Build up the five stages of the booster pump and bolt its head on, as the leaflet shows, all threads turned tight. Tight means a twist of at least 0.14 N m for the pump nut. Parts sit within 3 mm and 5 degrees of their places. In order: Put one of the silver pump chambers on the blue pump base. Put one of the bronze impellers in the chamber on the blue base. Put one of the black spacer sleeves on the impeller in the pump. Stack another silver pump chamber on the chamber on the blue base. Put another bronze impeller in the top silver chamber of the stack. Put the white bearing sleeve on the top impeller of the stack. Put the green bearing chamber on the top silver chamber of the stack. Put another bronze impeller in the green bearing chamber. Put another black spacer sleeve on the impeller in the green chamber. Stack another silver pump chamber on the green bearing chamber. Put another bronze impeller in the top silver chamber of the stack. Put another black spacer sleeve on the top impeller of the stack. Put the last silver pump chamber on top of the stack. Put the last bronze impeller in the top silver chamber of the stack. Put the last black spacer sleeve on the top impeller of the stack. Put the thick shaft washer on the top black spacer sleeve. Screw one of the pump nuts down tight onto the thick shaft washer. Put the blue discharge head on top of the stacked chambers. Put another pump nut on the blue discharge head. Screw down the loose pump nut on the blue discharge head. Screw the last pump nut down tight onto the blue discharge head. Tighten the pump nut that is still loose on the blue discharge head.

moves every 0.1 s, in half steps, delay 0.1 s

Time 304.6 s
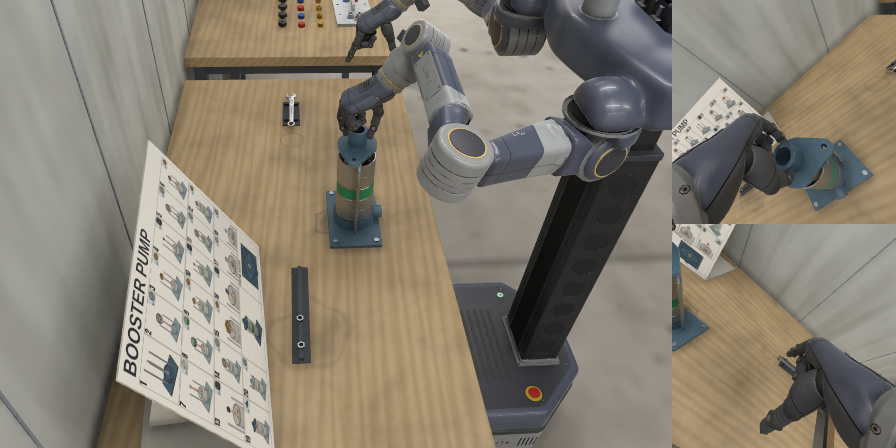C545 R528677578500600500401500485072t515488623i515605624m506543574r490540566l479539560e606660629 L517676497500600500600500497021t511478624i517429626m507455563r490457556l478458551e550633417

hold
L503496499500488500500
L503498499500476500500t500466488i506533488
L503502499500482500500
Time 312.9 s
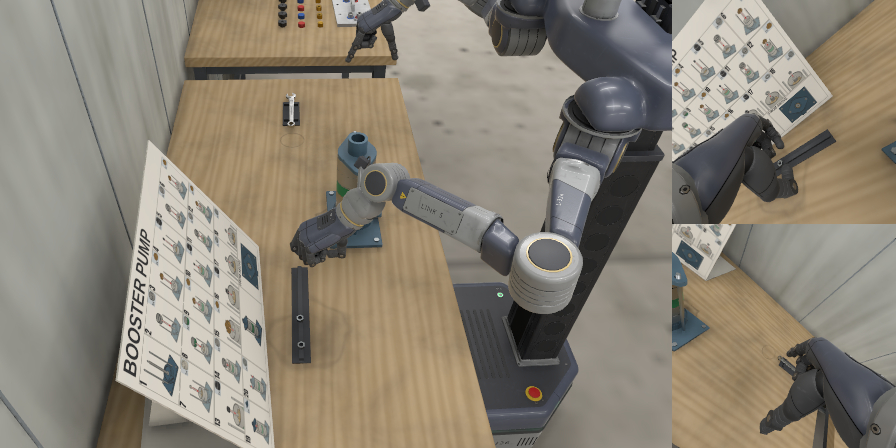C545 R528677577500600500401500485072t515488623i515605624m506543574r490540566l479539560e606660629 L497713437500600500600500507014t517475607i518436608m507457574r490460566l479461559e581657384

L480564434500494500500t500498499i500502499e516530499
L482560439t500492497i501508496m500500498r500500498l500500499e513524500
L485548451499496502500t500498500i500499500m500499500r500500501l500500501e508522502
L489534466r500500501l500500501e503520503
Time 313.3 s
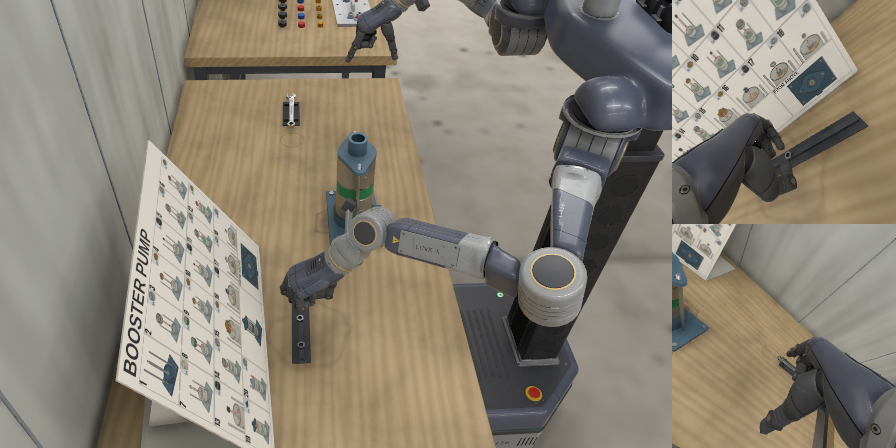C545 R528677577500600500401500485072t515488623i515605624m506543574r490540566l479539560e606660629 L493727423500600500600500510006t517469605i518440606m507457573r490460565l479461559e585663384

L495518482i499495502l500500501e502508501
hold
hold
hold
hold
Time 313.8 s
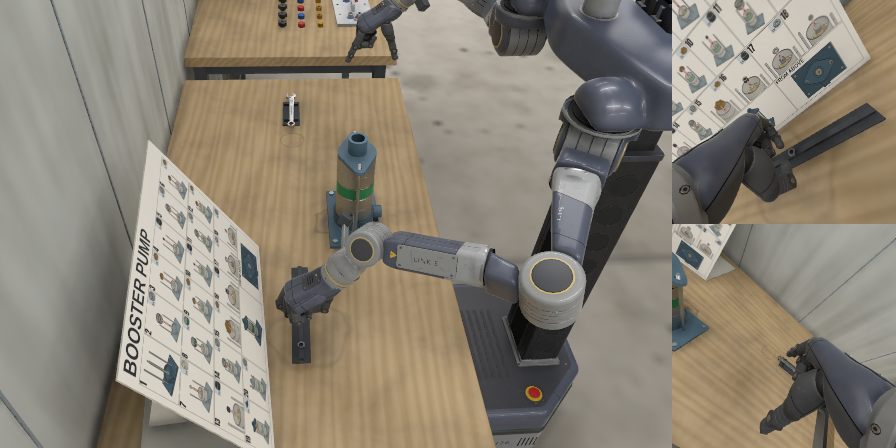C545 R528677577500600500401500485072t515488623i515605624m506543574r490540566l479539560e606660629 L492731420500600500599500511010t517471606i518436608m507456574r490460566l478461560e586666384

hold
hold
L501498503
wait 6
L494516499
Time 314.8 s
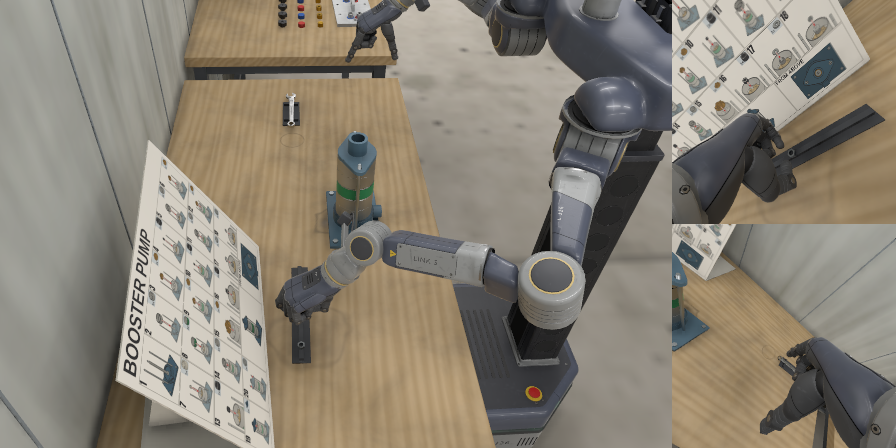C545 R528677577500600500401500485072t515488623i515605624m506543574r490540566l479539560e606660629 L491731420500600500599500511010t517471606i518436608m507456574r490460566l478461560e585666384

L485534500500502500500t500496500i500504500
L489538499t500495500i500505500
L496532498
L502516501i500505500
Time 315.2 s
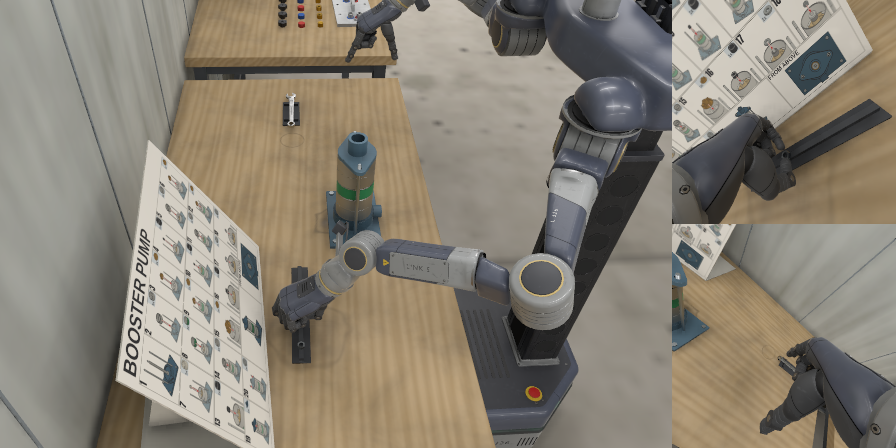C545 R528677577500600500401500485072t515488623i515605624m506543574r490540566l479539560e606660629 L489737420500600500600500510004t517467607i518439608m507456574r490460566l478461560e584669386

Li500505500
Lt500502499i500502499
L501500498t501499498i501503498m500501498r500500498l501500498
Lt501495497i501504497m500500497r500500497
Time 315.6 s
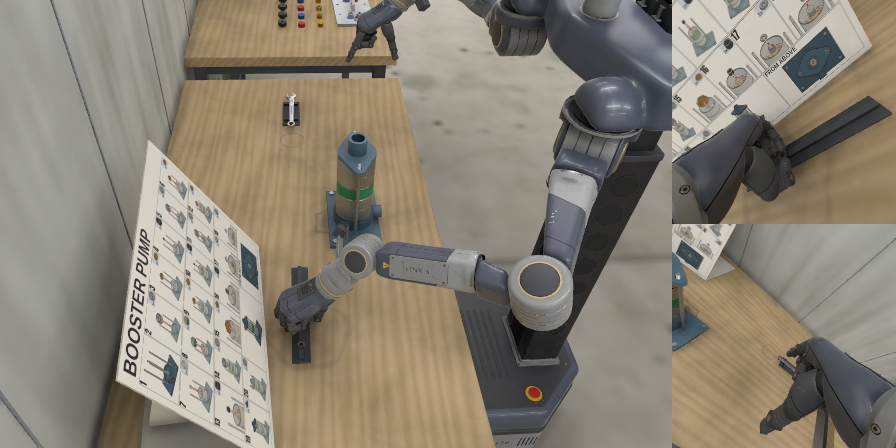C545 R528677577500600500401500485072t515488623i515605624m506543574r490540566l479539560e606660629 L489739420500600500600500510004t517468606i518442608m507456574r490460566l478461560e584670386

Ll501500497
L502494501t501494498i501506498m500500497r500500497l501500497
L503468503m500500497r500500497e498480495
L506442511500502500500m500500497r500500497l501500497e498466490
